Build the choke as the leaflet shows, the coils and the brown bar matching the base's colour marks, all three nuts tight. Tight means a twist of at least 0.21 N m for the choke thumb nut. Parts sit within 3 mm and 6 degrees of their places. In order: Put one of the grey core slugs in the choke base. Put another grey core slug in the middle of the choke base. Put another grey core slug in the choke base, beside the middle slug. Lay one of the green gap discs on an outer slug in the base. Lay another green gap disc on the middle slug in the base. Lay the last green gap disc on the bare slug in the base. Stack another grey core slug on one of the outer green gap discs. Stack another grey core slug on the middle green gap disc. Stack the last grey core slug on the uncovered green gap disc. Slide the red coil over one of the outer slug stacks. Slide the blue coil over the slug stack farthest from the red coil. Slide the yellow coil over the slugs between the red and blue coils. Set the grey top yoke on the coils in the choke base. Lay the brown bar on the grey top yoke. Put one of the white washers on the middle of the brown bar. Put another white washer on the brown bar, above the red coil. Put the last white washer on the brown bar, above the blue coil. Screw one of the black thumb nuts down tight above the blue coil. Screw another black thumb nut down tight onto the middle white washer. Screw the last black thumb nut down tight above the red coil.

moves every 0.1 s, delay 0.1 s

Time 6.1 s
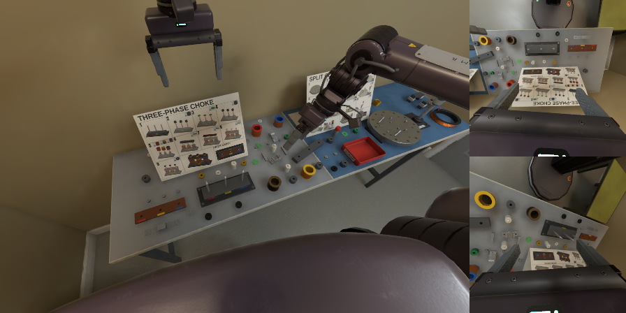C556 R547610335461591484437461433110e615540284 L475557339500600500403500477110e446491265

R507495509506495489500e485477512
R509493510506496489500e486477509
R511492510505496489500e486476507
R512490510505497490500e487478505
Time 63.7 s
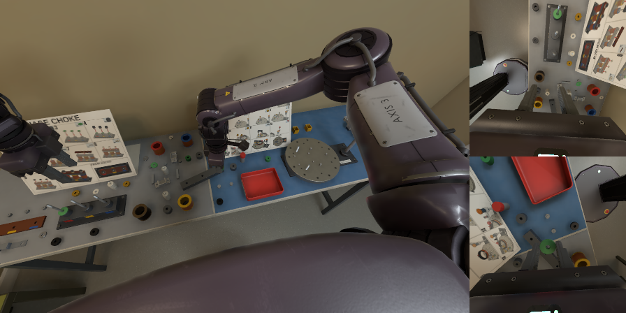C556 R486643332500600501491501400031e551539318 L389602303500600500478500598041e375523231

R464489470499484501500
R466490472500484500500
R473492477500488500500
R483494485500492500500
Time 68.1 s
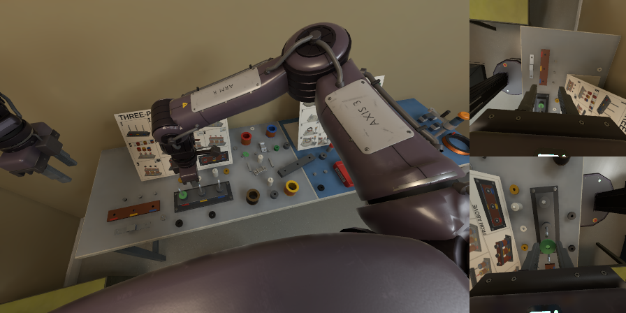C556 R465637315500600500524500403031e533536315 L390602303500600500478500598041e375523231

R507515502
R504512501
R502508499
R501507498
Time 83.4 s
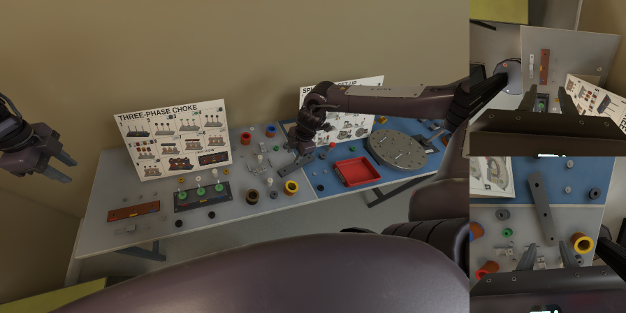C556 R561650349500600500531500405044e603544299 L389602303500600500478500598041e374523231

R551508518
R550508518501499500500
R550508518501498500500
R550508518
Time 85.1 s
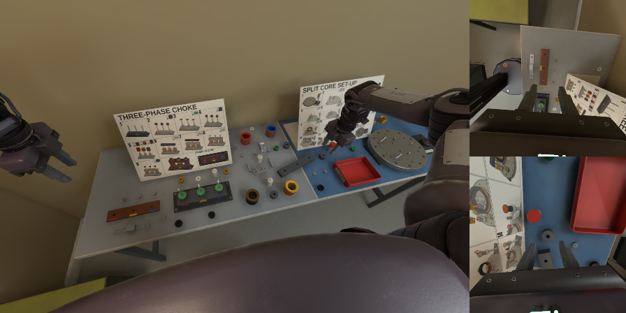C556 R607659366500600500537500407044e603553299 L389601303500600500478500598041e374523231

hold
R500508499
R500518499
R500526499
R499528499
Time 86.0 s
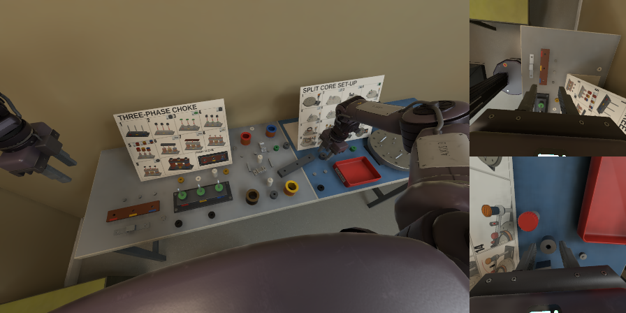C556 R607673366500600500537500407044e597562302 L389601303500600500478500598041e374523231

hold
hold
hold
hold
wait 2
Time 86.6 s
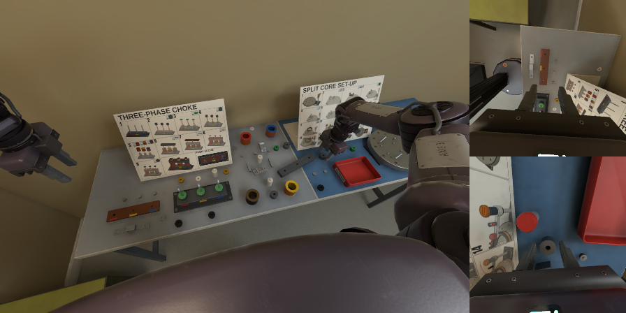C556 R607673366500600500537500407044e597562303 L389601303500600500478500598041e374523231

hold
R500498499500500500477
hold
hold
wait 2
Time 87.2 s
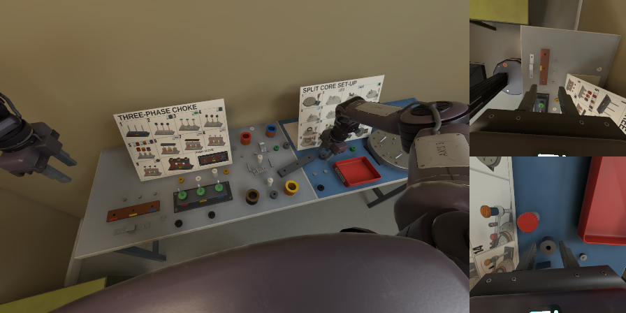C556 R607673366500600500537500407041e597562303 L389601303500600500478500598041e374523231

hold
hold
hold
R499493498
R499481498
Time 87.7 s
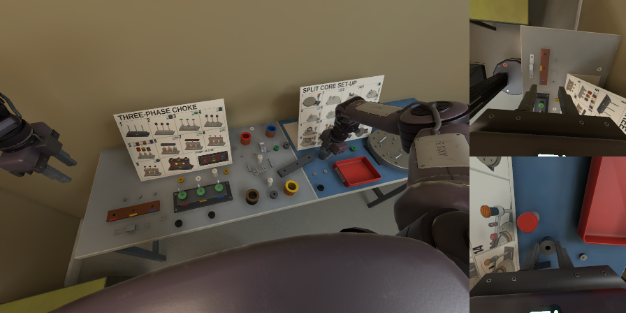C556 R607673366500600500537500407030e597562303 L389601303500600500478500598041e374523231

R499466498
R499453498
R490452494
R474461489499501500500
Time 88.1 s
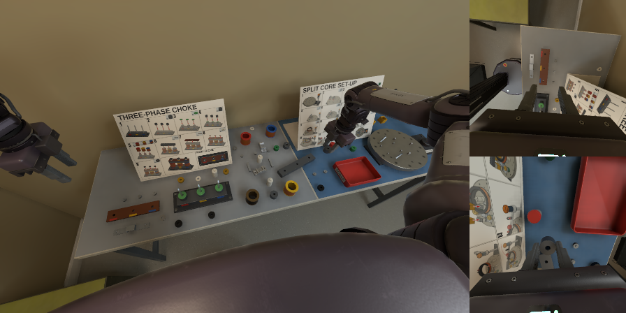C556 R606657366500600501537501407030e603554299 L389601303500600500478500598041e374523231

R462474485e507486494
R454485482500502500500e504490495
R450492480500502500500
R449493480500502500500
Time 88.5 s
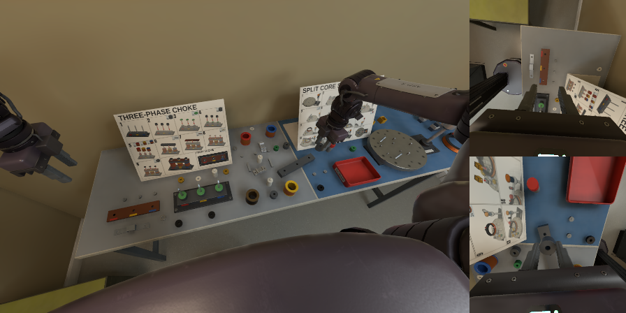C556 R589647359500600500534500406030e608547294 L389602303500600500478500598041e374523231

R449493480
R449492480500501500500
R449492480499502500500
R450493480e484498515
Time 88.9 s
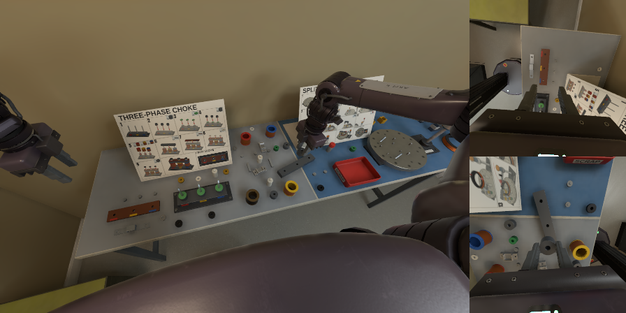C556 R566644351501600500532500405030e607547295 L389602303500600500478500598041e374523231

R450493480500502501500e481497516
R450492480e479497517
R450492480500501500500e476499519
R450493480500502500500e473497520
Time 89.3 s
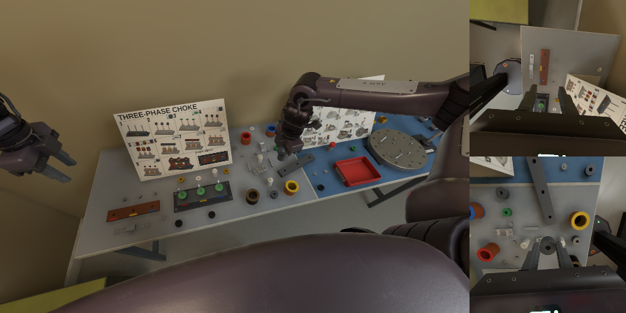C556 R544641343500600500530500405030e601545301 L389601303500600500478500598041e374523231

R450493480e469490520
R450492481500502501500e463490520
R451493481e462494518
R451493480500501500500e457491517
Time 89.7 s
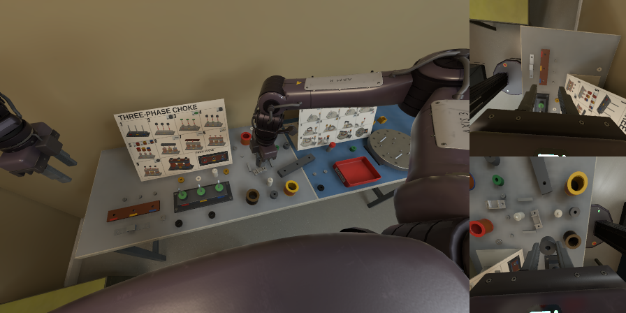C556 R521638335500600500527500404030e588543310 L389601303500600500478500598041e375523231

R451492480500502500500e457490514
R451492481e455493511
R451492481500501501500e453492508
R451492481500502501500e452492505
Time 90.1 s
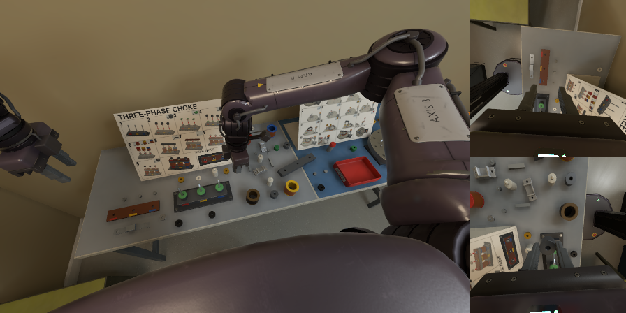C556 R499635326501600500525500403030e569538316 L389601303500600500478500598041e375523231

R458494482e458497502
R469495486500501500500e468500500
R482496492
R494498497
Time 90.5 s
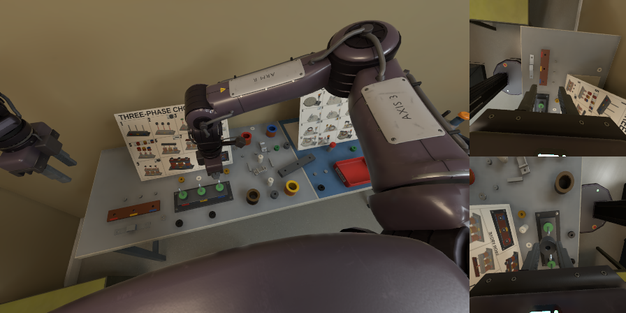C556 R482633320501600500523500403030e551536318 L390601303500600500478500598041e375523231

R501499499500500501500
hold
hold
hold
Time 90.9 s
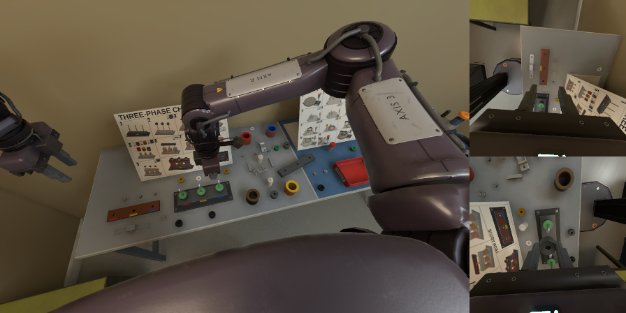C556 R481633320500600500522500403030e549536317 L390601303500600500478500598041e375523231

hold
R502500499
hold
hold
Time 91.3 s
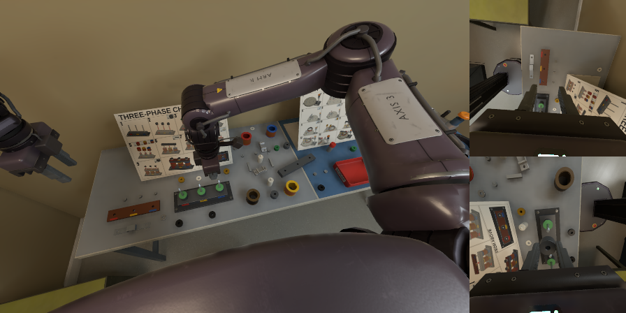C556 R481633320500600500522500403030e550536318 L390601303501600500478500598041e375523231

hold
hold
R505504499
R509509500
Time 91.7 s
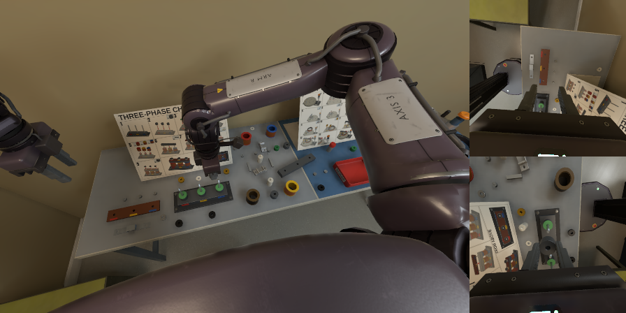C556 R481633320500600500522500403030e550536318 L390601303500600500478500598041e375523231

R510513500
R508514500
R505511500
R502507500
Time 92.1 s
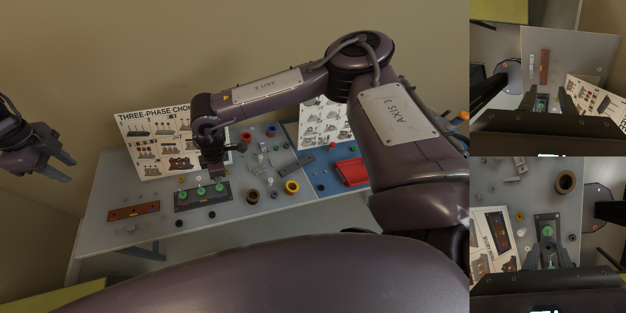C556 R484639320500600500522500403030e552539318 L390601303500600500478500598041e375523231

R501506499
R501507499
R501512499
R502517499
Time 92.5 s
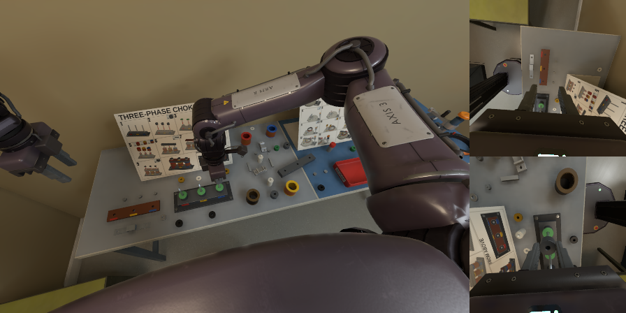C556 R484643320500600500522500403030e551542318 L390601303500600500478500598041e375523231

R502523499
R501526499e491512500
R501523499e492511500
R501517499
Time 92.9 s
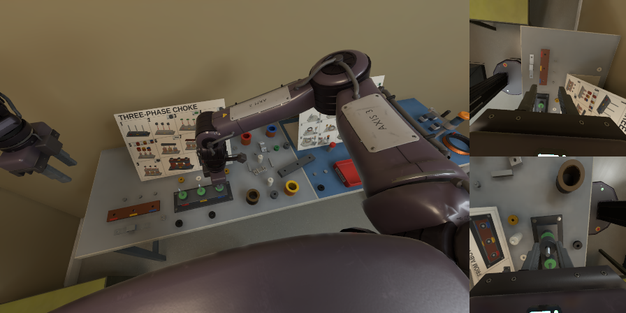C556 R484653320500600500522500403030e549547318 L390601303500600500478500598041e375523231

R502510499
R501505499500500500510
hold
hold
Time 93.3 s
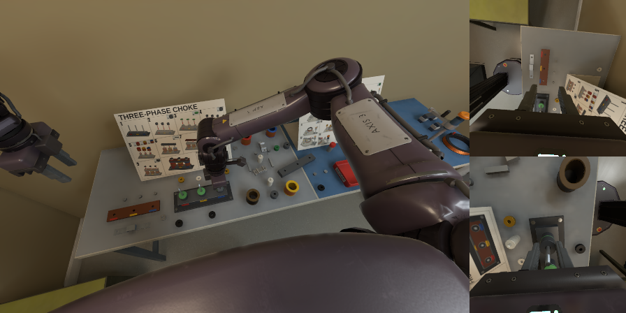C556 R484658320500600500522500403030e548550319 L390601303500600500478500598041e375523231

hold
hold
hold
hold
hold
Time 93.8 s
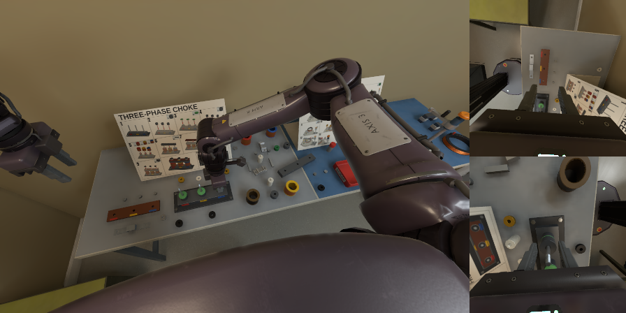C556 R484658320500600500522500403040e548550318 L390601303500600500478500598041e375523231

hold
hold
R502499500
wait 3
R502488499
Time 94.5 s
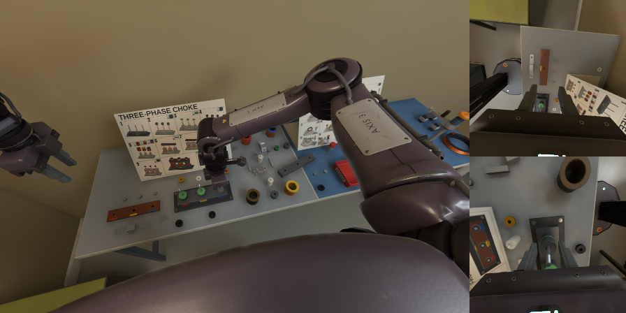C556 R484658320500600500522500403040e548550318 L390601303500600500478500598041e375523231

R502474499
R502461499
R505456498500500500503
R517467497500499500500e516479498
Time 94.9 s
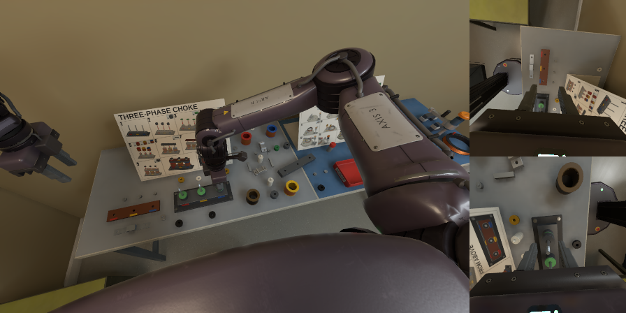C556 R485651320500600500522500403040e551545318 L390601303500600500478500598041e375523231

R530485497500498500500
R541502497499497500500
R549514497499496500500
R551518497500496500500
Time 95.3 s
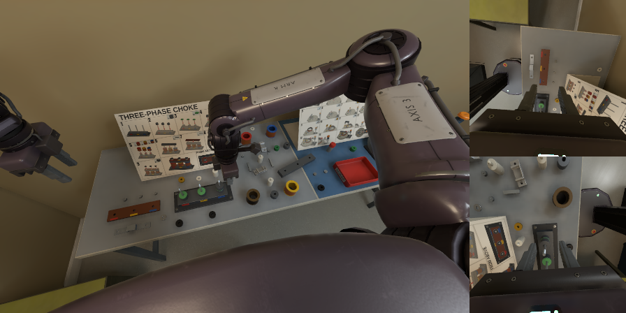C556 R496640319500600500525500403043e564539318 L390601303501600500478500598041e375523231

R550519496500496500500e539505490
R549520495500496500500e536504488
R549519495500497500500e541511484
R550519495500497500500e545516479
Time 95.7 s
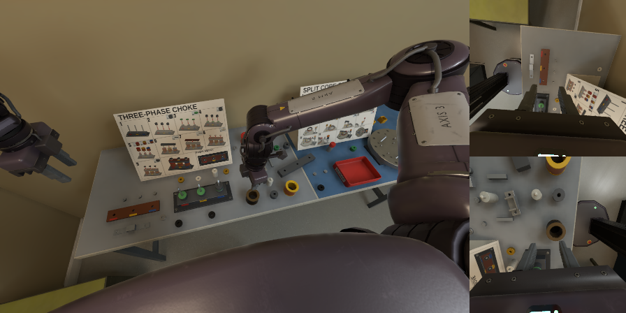C556 R518649318500600500531500405043e581541313 L389601303500600500478500598041e374523231

R549519496500496500500e542518476
R539516497e532516479
R527511497500498499500e520511486
R513505499
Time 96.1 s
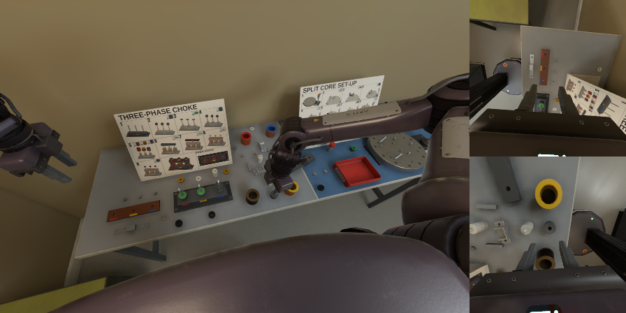C556 R538657316500600499536500407043e599549303 L389601303500600500478500598041e374523231

R503501500
hold
hold
hold
